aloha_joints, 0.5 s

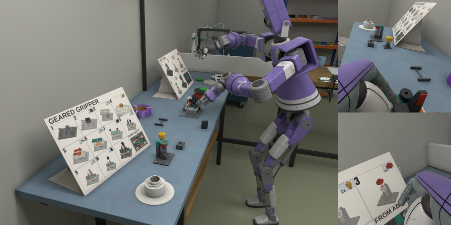R joints 100 87 -77 131 -142 76 -44, 497 -371 226, 66 24 -71, 34 -94 0, 30, tips 16 16 107, 16 78 108, 6 44 74, -10 40 66. L joints 82 39 -84 116 9 -101 159, 551 144 76, 68 -23 -69, -32 -95 0, 6, tips 16 -30 124, 16 -58 126, 7 -45 62, -10 -43 56. Torso joints 473. Base. Camera 774 1647 657, -3 -92 -39, -100 3 0
[1.437, 0.679, -1.470, 2.024, 0.166, -1.759, 2.775, 0.06, 0.016, -0.030, 0.124, 0.016, -0.058, 0.126, 0.007, -0.045, 0.062, -0.010, -0.043, 0.056, 1.748, 1.518, -1.335, 2.287, -2.476, 1.321, -0.774, 0.31, 0.016, 0.016, 0.107, 0.016, 0.078, 0.108, 0.006, 0.044, 0.074, -0.010, 0.040, 0.066, 0.473, 0.000, 0.000, 0.000]

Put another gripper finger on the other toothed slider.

[1.436, 0.679, -1.470, 2.023, 0.166, -1.757, 2.775, 0.19, 0.016, -0.023, 0.124, 0.015, -0.069, 0.125, 0.007, -0.044, 0.066, -0.010, -0.042, 0.061, 1.748, 1.518, -1.335, 2.287, -2.476, 1.321, -0.774, 0.31, 0.016, 0.016, 0.107, 0.016, 0.078, 0.107, 0.006, 0.044, 0.074, -0.010, 0.040, 0.065, 0.473, 0.000, 0.000, 0.000]
